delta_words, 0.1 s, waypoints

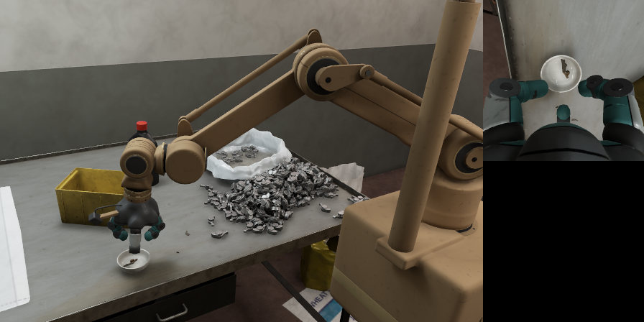R -219 605 819, -9 100 0, -18 -1 98, 47, tips 0 -34 111, 29 17 111, -29 17 111. Camera 680, 2 42 91, 100 -5 0

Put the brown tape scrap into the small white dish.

R right 10 up 40 tipnear 1 tipleft 19 open 26t500487509i512507509m488507509
